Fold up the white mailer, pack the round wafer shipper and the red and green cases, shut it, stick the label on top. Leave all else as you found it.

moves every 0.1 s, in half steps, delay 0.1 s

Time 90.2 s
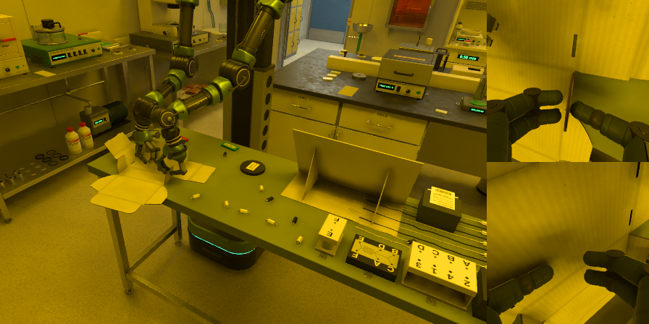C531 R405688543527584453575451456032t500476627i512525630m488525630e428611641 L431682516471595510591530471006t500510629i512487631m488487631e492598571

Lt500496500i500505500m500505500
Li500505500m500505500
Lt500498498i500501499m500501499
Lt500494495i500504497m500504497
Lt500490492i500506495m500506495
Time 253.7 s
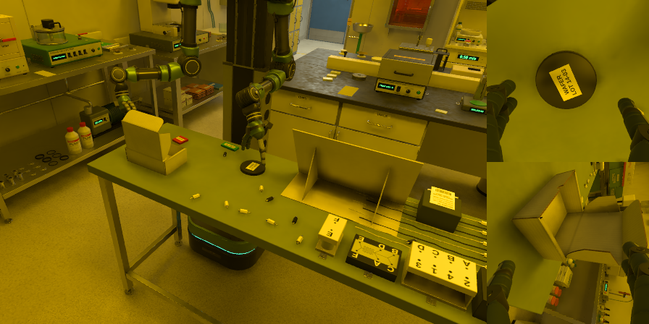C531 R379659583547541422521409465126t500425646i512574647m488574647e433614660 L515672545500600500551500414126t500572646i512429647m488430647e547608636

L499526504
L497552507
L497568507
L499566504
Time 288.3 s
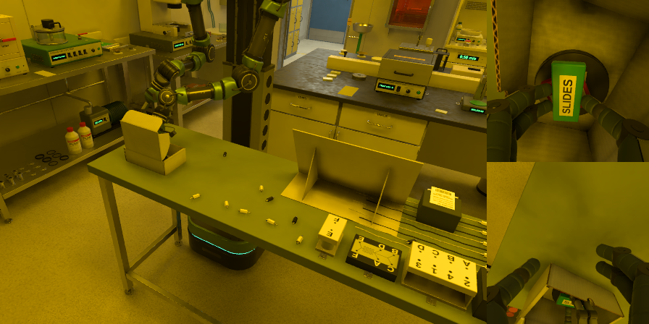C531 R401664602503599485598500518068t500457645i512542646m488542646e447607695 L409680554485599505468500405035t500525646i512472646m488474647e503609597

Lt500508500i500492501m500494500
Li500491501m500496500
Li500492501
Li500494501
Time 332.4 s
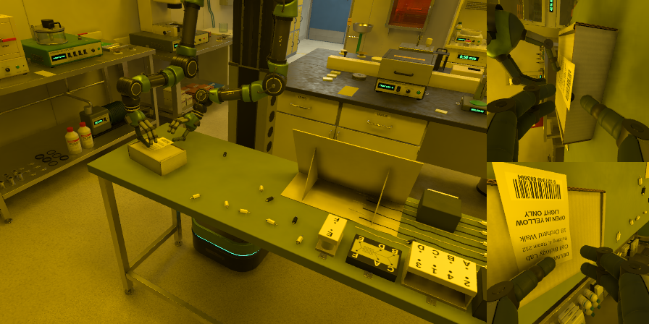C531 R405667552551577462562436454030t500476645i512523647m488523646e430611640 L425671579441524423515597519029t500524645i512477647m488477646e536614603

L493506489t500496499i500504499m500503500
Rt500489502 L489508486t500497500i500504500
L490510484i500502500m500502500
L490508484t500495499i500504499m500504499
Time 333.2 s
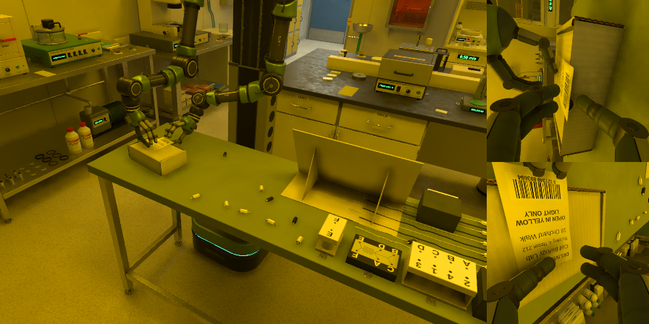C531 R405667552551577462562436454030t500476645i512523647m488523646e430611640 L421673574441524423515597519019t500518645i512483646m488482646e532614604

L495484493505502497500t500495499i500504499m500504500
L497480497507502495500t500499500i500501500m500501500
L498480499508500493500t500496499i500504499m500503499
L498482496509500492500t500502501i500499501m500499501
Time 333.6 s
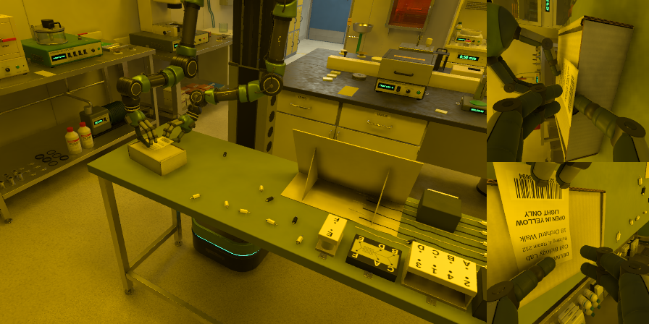C531 R405667552551577462562436454030t500476645i512523647m488523646e430611640 L420671573441529425518596523014t500516645i512485646m488484646e532614604

L497482495509500492500m500500501
L493484492509500492500t500502501
L492486491509500495500i500499500
hold
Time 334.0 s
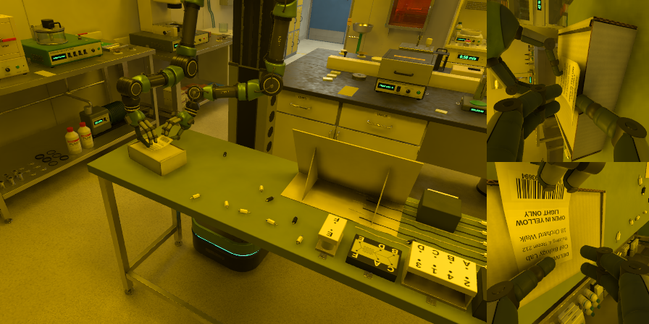C531 R405667552551577461562436454030t500476645i512523647m488523646e430611640 L419668572443536427523593528018t500519646i512484647m488484647e532614603

R503506505
L497496497500500500500
L497496497t500494499i500504500m500505499
Lt500493499i500505500m500506499
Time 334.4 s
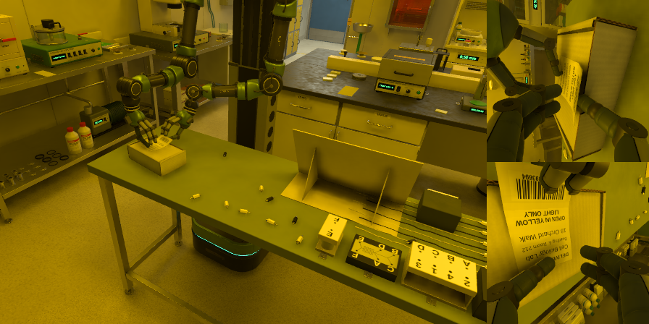C531 R405667552551577461562436455031t500476646i512523647m488523646e430611640 L419668571443538427524592530018t500520646i512485647m488484647e531614603

Lm500506500
Lt500494500i500505500m500505500
Lt500495500i500505500m500504500
Lt500495500i500505500m500505500
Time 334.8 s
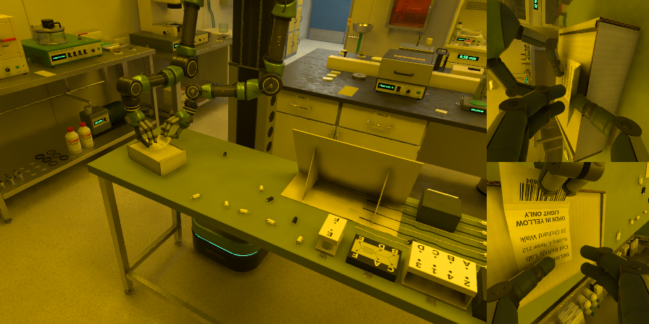C531 R405667552551577461562436455031t500476646i512523647m488523646e430611640 L418668571443538427523593530004t500512646i512490647m488491647e531614603

Lt500495500i500505500m500505500
Lt500495500i500504500
Rt500490502 Lt500497499i500502499m500502499
Lt500494496i500505497m500505497
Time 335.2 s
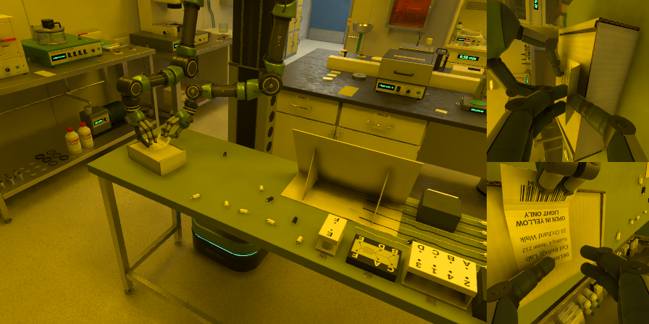C531 R405667552551577461562436455031t500476646i512523647m488523646e430611640 L419668571443538427523593530000t500509646i512493647m488493648e531614603

Lt500490494i500508495m500508495
hold
Lt500489495i500507497m500507497
hold
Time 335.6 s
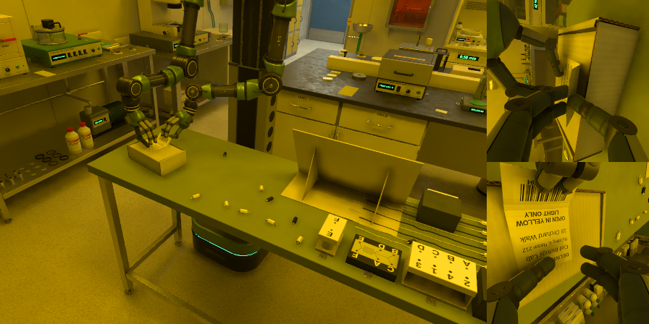C531 R405667552551577461562436455031t500476646i512523647m488523646e430611640 L418668571443538427523593530000t500508645i512495646m488494646e531614603

hold
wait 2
L503496503
hold
Rt500491502
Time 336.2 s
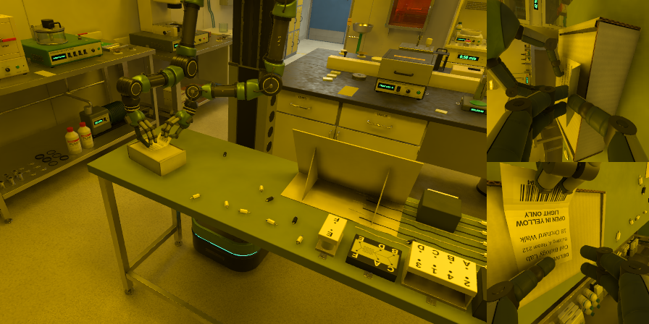C531 R405667552551577461562436454030t500476645i512523647m488523646e430611640 L418668571443538427523593530000t500508645i512495646m488494646e531614603

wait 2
Lt500495498i500503499m500503499
Lt500501500i500501500m500501500
Lt500502500i500498500m500498500
Lt500503500i500497500m500497500
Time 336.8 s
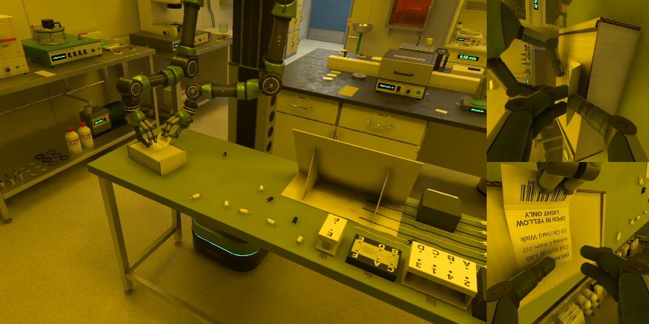C531 R405667552551577462562436454030t500476645i512523647m488523646e430611641 L418668571443538427523593530000t500509645i512494646m488494646e531614603

Lt500503500i500495500m500495500
Lt500506500i500493500m500493500
Lt500507500i500494500m500494500
Lt500507500i500495500m500495500
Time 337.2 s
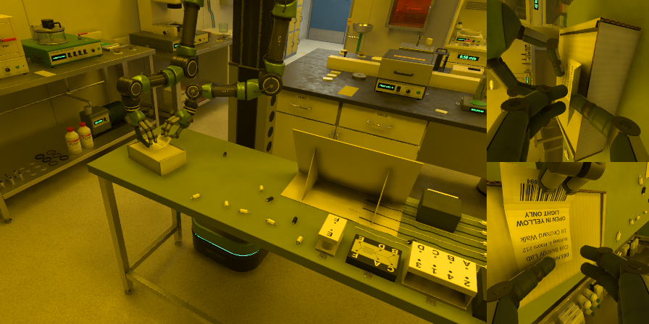C531 R405667552551577461562436454030t500476645i512523647m488523646e430611640 L419667571443538427523593530007t500513645i512489646m488489646e531614603

Lt500506501
hold
L500500497507498495500
L498500496517498485500t500502501
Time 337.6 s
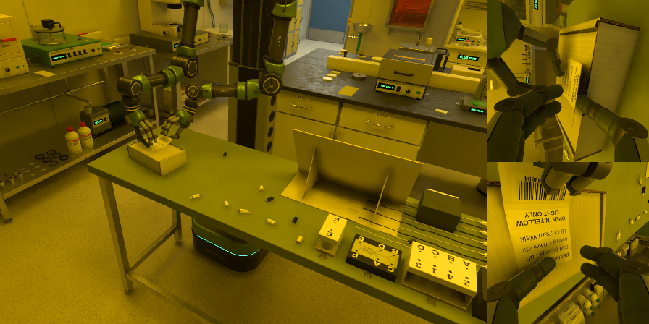C531 R405667552551577461562436454030t500476646i512523647m488523646e430611640 L419667571443538427523593530016t500519645i512486646m488485646e531614603

L497498495528500479500
L496498492534500474500t500501501
L496498492536500472500t500500501
L495498491536500472500
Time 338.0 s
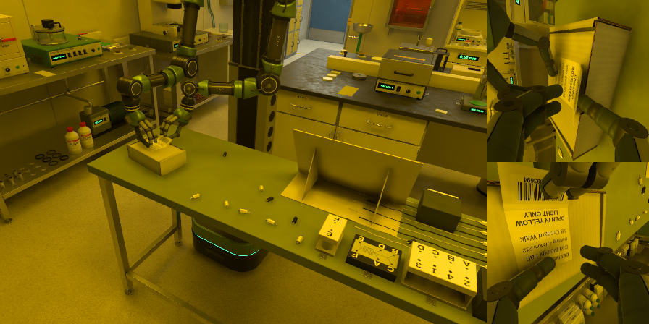C531 R405667552551577461562436454030t500476646i512523647m488523646e430611640 L418668571449556435534583545017t500519645i512485646m488485646e525613603

L493498492536500472500
L495500491536500472500t500500501
L493500492530500478500
L497500495519500487500t500499500
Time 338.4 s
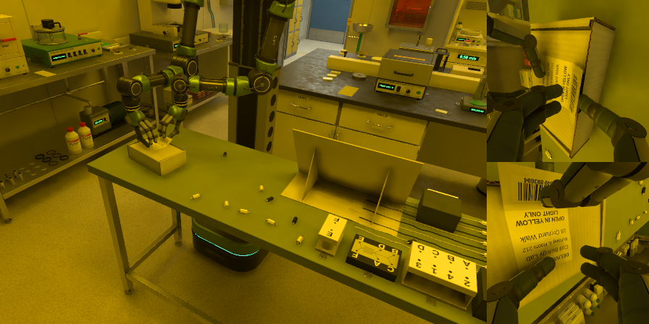C531 R405667552551577461562436454030t500476646i512523647m488523646e430611640 L418668570461577449547564560016t500518646i512485646m488485646e516611600

hold
hold
hold
hold
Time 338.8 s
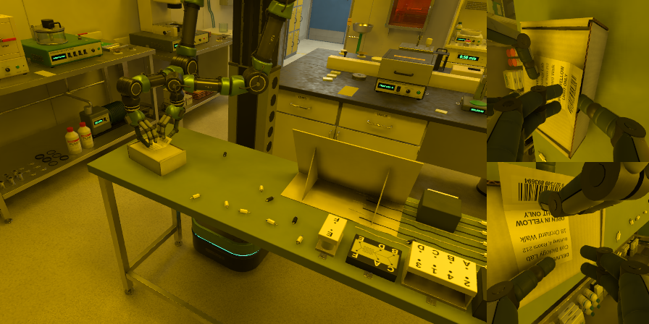C531 R405667552551577461562436454030t500476646i512523647m488523646e430611640 L417668569464581454550559564015t500518646i512485646m488485646e514611599

L502500501t500499500i500504501m500504501
L505498504m500504500
L505498507i500504500m500505500
L507498508i500506500m500506500
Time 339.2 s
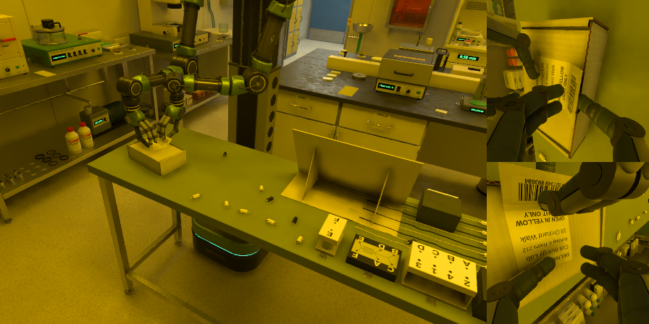C531 R405667552551577462562436454030t500476646i512523647m488523646e430611640 L418668569464581454550559564013t500517646i512487647m488487647e514611599

L507498508i500506500m500505500
Lm500505500
Lt500496499i500502499m500502499
Lt500492498i500503498m500504498
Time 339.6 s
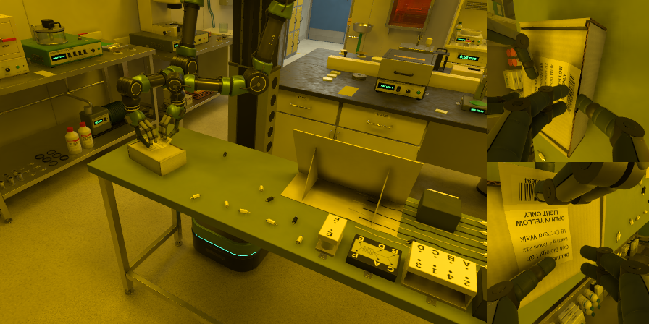C531 R405667552551577462562436454030t500476646i512523647m488523646e431611641 L418668570464581453550559564006t500517646i512494647m488493647e515611600

Lt500496500i500502500m500502500
Lt500495500
Lt500501500i500499500m500499500
Lt500496498i500503498m500503498
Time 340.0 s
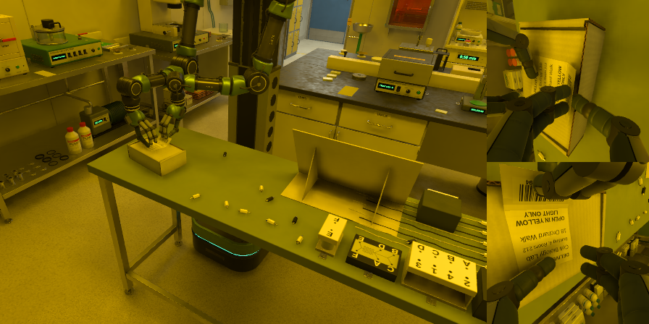C531 R405667552551577462562436454030t500476646i512523647m488523646e430611641 L418668571464581454550559564000t500511645i512495647m488495647e515611600

L501496498495500503500t500493496i500506496m500506496
L500490497491500508500t500491496i500507497
L500488497487500510500m500506497
Rt500490502 L500486500487500510500m500506498
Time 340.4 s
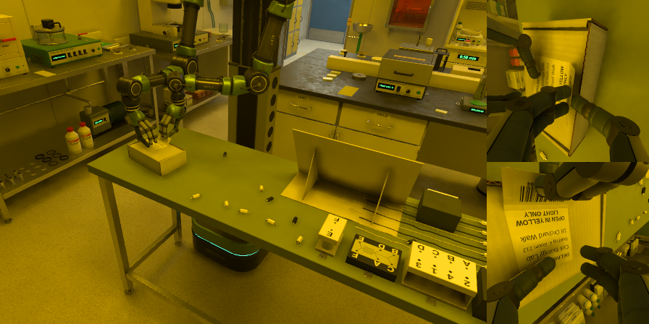C531 R405667552551577462562436454030t500476645i512523647m488523646e430611641 L418667570462578451548562562000t500510644i512496646m488496645e517612600

L500486500487500510500
R502498501500500500500 L502498501500500500500
L503502503t500491496
R502500501t500490502
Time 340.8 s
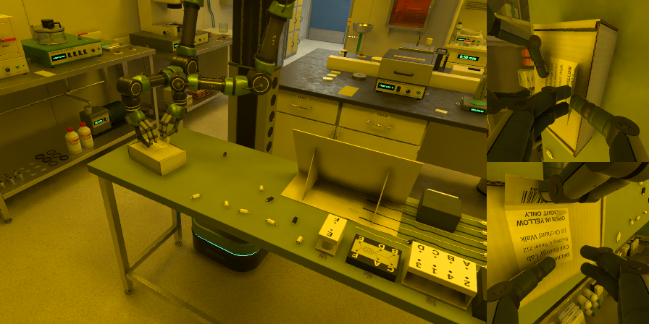C531 R405667552551577462562436454031t500475646i512523647m488523646e431611641 L418666569460575447546566559000t500510644i512496646m488496646e517612600

Lt500492497m500506497
Li500506497
Rt500492501
hold
R502504501
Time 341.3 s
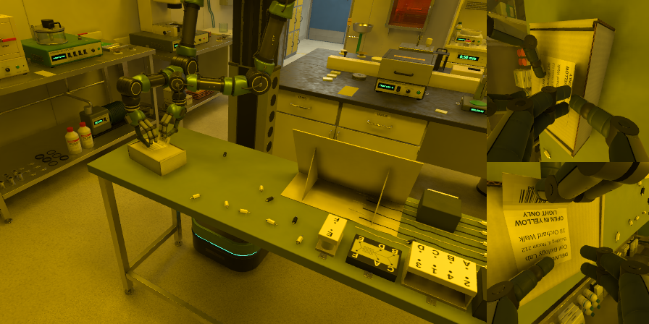C531 R405667552551577462562436454032t500474646i512523647m488523646e431611641 L418667570460576448547565560000t500509644i512496646m488496646e517612600

R502508501t500493501
R500510503
Rt500493501
hold
Rt500492502
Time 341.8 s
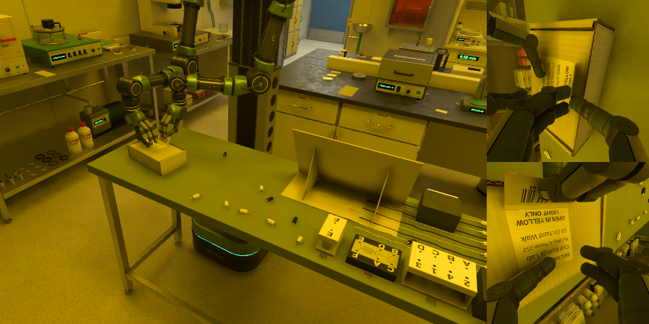C531 R405667552551577462562436454029t500477645i512523647m488523646e430611641 L418667570460576448547565560000t500509644i512496646m488496646e517612600

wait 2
Rt500491502 L502496501499500502500t500488494i500510495m500510495
L501492498497500503500t500487494i500511495m500511495
Rt500490503 L501488498496500505500
L500486500495500503500
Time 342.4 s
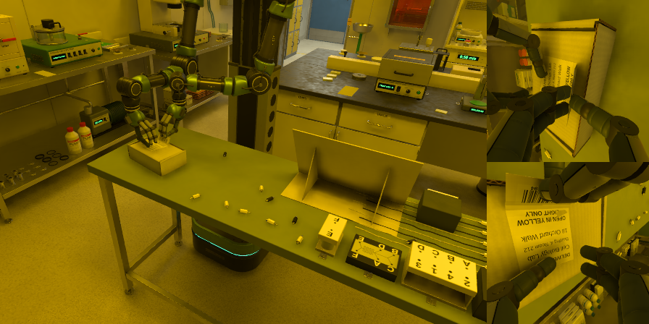C531 R405667552551577462562436454029t500477645i512523647m488523646e430611641 L417666569459575447546567559000t500509644i512497646m488496646e518612601

L502484501495500503500t500486493m500511495
R504506501t500489503 L502484501495500503500
L500484500496500505500
Rt500487503 L500482500496500505500
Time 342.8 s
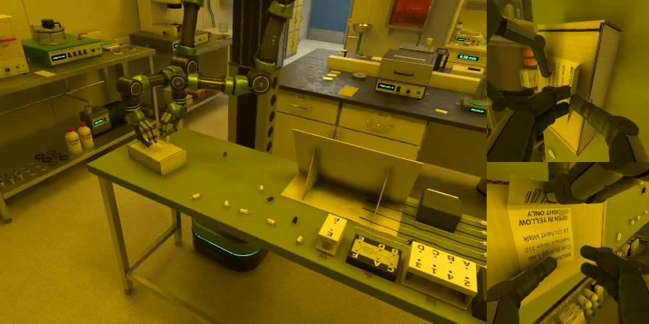C531 R405667552551577462562436454028t500478645i512523647m488523646e430611640 L417664569458573445545569557000t500509644i512497646m488497646e518612601

L500482500496500505500
Rt500486503 L500482500496500505500
Rt500485503 L500484500496500505500
hold
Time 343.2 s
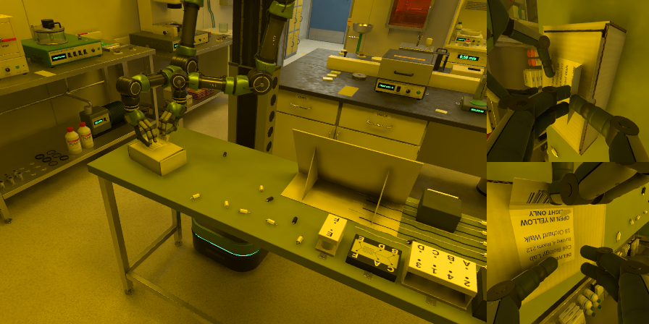C531 R405667552551577462562436454027t500479645i512523647m488523646e430611640 L417663568456570444543571556000t500509644i512497646m488497646e519612601

Rt500484503
Rt500483503
Rt500482503
Rt500481503
L502496504
Rt500480503 L503506505
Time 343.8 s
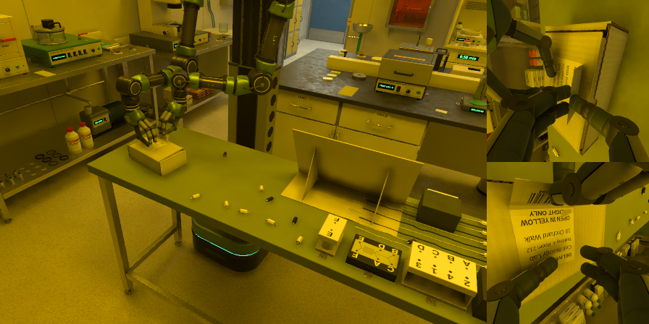C531 R405666552551577462562436454027t500479645i512523647m488523646e430611640 L417662568456570443543572555000t500509644i512497646m488497646e519612601

Rt500480503 L507514508
Rt500480503 L507520508
L507522511495500503500
L508522512488500508500
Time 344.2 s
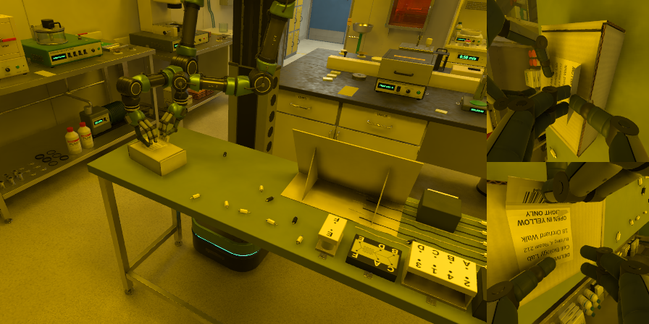C531 R405667552551577462562436454030t500476645i512523647m488523646e430611640 L417665569456569443542572555000t500509644i512497646m488496646e521613601

L511522514480500515500
L511522514474500520500t500488495
L508518512476500520500t500494498i500505498m500506498
L505510507486502511500t500501500i500500501m500499500
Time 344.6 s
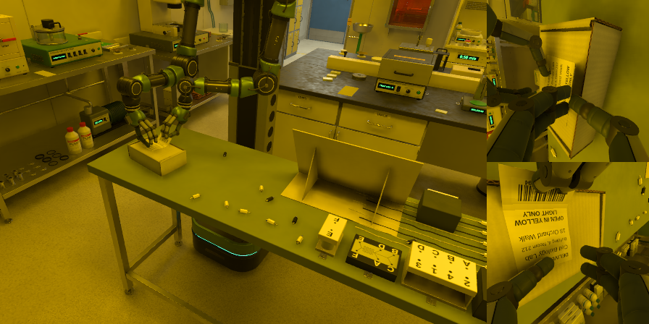C531 R405667552551577461562436454032t500474646i512523647m488523646e430611640 L419669571450557435535582545000t500509644i512497646m488497646e527613603

Rt500484503 Lt500501500i500498500m500498500
L500502500t500502500i500497500m500497500
Rt500485503 Lt500503499i500496499m500496500
Lt500508500i500489500m500490500
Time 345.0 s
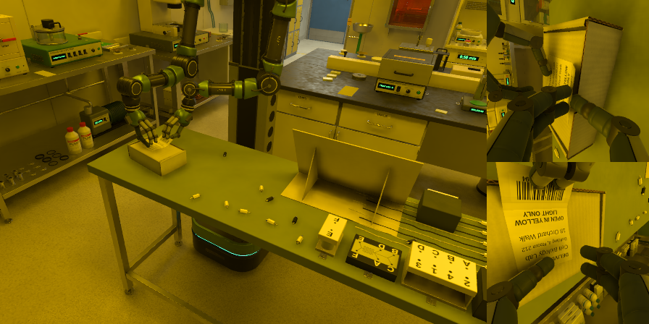C531 R405667552551577462562436454031t500475646i512523647m488523646e430611640 L419669572448553433533585542000t500511644i512495646m488494646e528614603

Lt500510501
Rt500485502 Lt500510502m500492501
Lt500508502
Lt500506501
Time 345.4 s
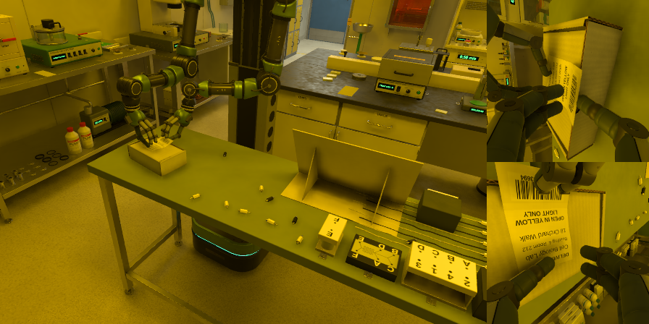C531 R405667552551577462562436454031t500475646i512523647m488523646e430611640 L419670572448553433533585542018t500521645i512485646m488485646e528614603

Lm500499500
Rt500486502
Lt500499500
hold
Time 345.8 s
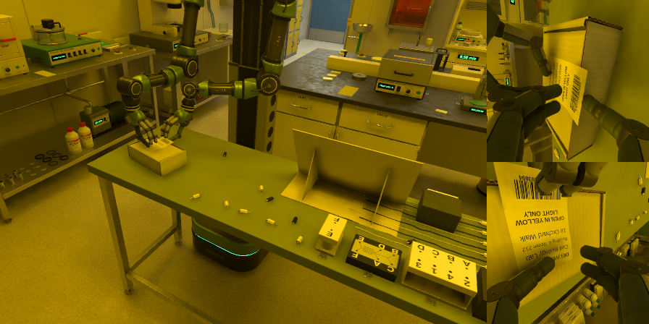C531 R405667552551577462562436454031t500475646i512523647m488523646e430611640 L419670572448553433533585542024t500525646i512484646m488484647e528614603

Lt500498500
Lt500497500
hold
Rt500486502 Lt500497500
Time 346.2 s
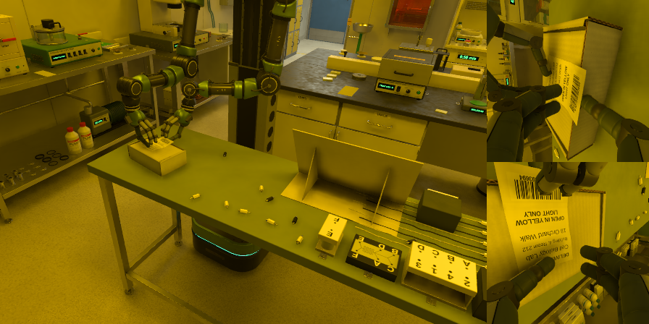C531 R405667552551577462562436454031t500475646i512523647m488523646e430611640 L419670572448553433533585542021t500523646i512484646m488484647e528614603

L498502499
L497502497t500498500
Rt500487502
hold
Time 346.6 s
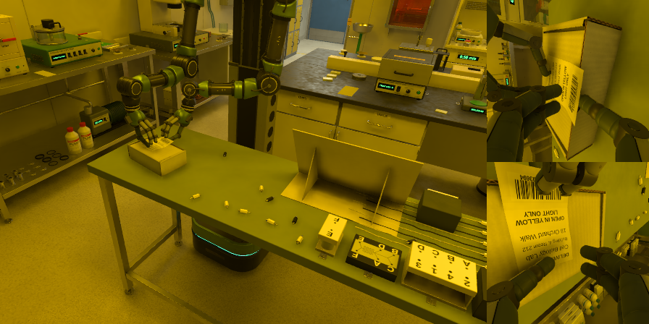C531 R405667552551577462562436454031t500475646i512523647m488523646e430611640 L419670572448553433533585542019t500521646i512484646m488484647e528614603

hold
L498508499501500498500t500503500i500497500m500498500
L498516499505500497500t500505500i500495500m500496500
Rt500487501 L497522500507500495500t500506500i500496500
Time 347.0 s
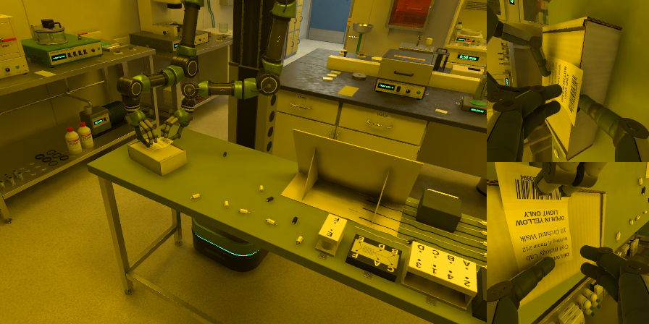C531 R405667552551577462562436454031t500475646i512523647m488523646e430611640 L419670572448553433533585542019t500520645i512484646m488484647e528613603

L497522500508500493500t500508500i500496500m500495500
L500522500509500492500t500503500i500497500
L500520500511500493500t500498500
L500518500
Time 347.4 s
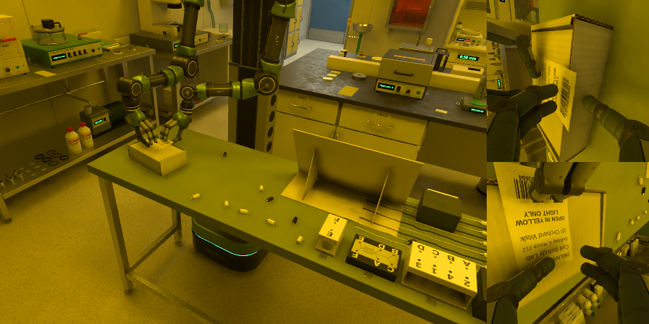C531 R405667552551577462562436454031t500476645i512523647m488523646e430611640 L419675572450559437537581546031t500527645i512479646m488479647e525613603

L500516500
Rt500487503
Rt500488503 Lm500501500
hold
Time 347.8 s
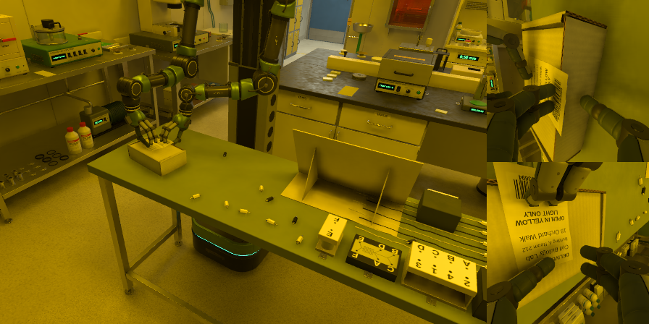C531 R405667552551577462562436454031t500475645i512523647m488523646e430611640 L419677572451561438537579548030t500524645i512477646m488477647e524613603

Li500502500m500502500
Lm500503500
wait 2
L501508498i500503500
L501510498m500504499
hold
L501506498i500504500
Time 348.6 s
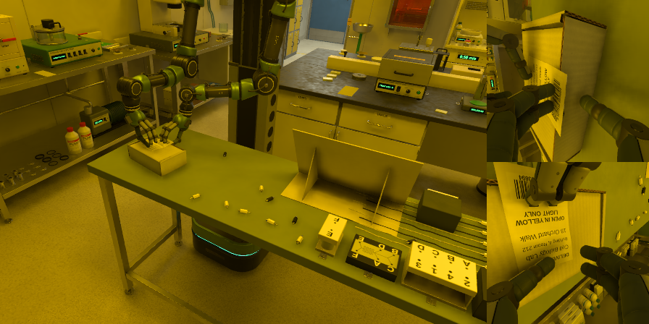C531 R405667552551577461562436454031t500475645i512523647m488523646e430611640 L419677572451561438537580548030t500523645i512476647m488476647e524613603

L503494503m500505499
Rt500489503 L506482505
L513478516i500504500m500505499
R502504501 L521478525i500502500
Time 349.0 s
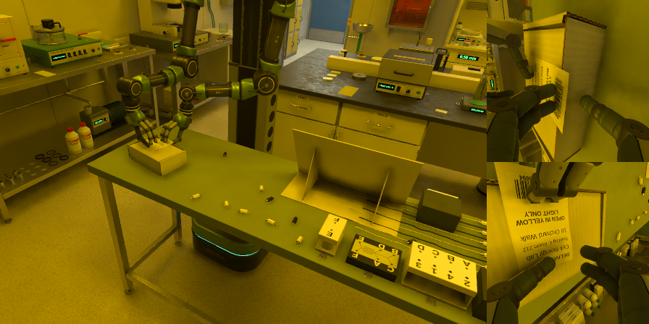C531 R405667552551577462562436454030t500476646i512523647m488523646e430611640 L420675573451561438538579548026t500523645i512480647m488480646e525613603

R503490503 L526482531i500499500m500499501
R506478505502500501500 L531482528i500498500m500497501
R524482522508502512500t500490501 L549476503
R538494539516504521500t500495500 L571468476
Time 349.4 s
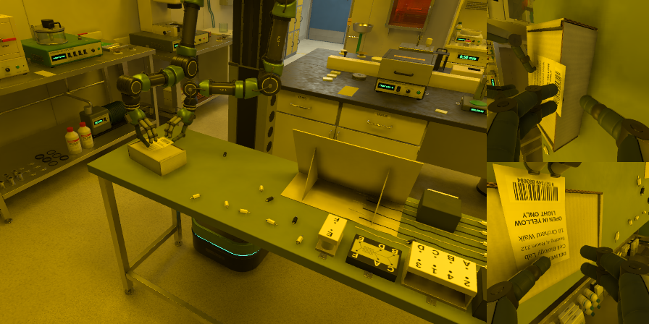C531 R406665553549579463563438453040t500466648i512523647m488523646e431611641 L425671577451561438538579548027t500523645i512479647m488479647e532614603

R533506535515504520500t500506498 L588462455
R520514519t500510498 L594458448
R508520506 L593460446
R502522501t500506499 L589460444
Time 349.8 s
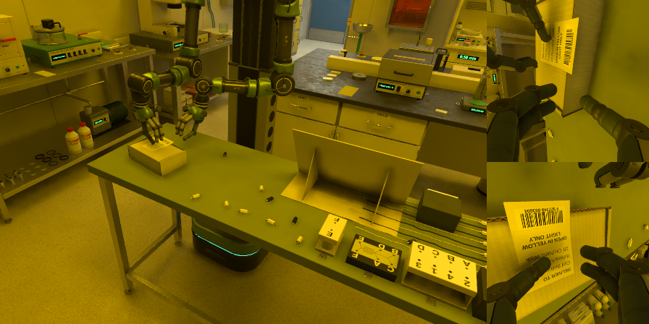C531 R410666558542585467567447448034t500472647i512523647m488523646e435612645 L439665569451561438538579549028t500523645i512478647m488478647e543614604

R499516502 L588460445
R499508502 L590460447498498499500
R502490501 L590460449
R506474502t500496501 L586462451
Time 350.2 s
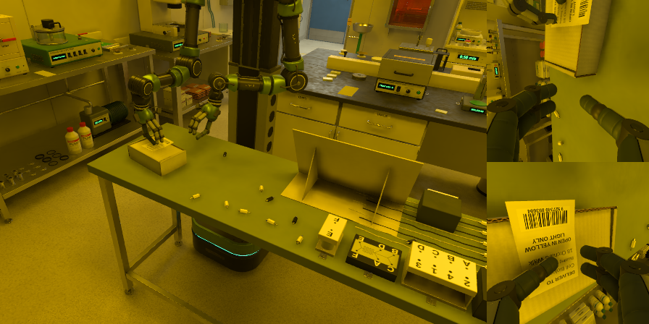C531 R410668558542585467567447448027t500479645i512523647m488523646e435612645 L455658559451562438538579549028t500523645i512478647m488478647e557611609

R518474519t500496501 L561472467
R531486538t500499500
R527502537
R515512523
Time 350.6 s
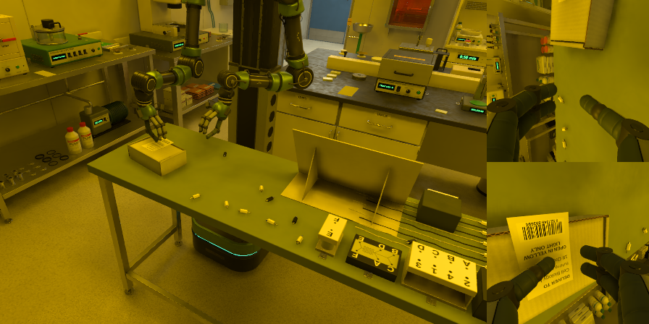C531 R414665562542585467567447448030t500476646i512523647m488523646e437613650 L465654553451562438538579549028t500523645i512478647m488478647e563609616

R504520508
R500524500
R500516500
R500504500
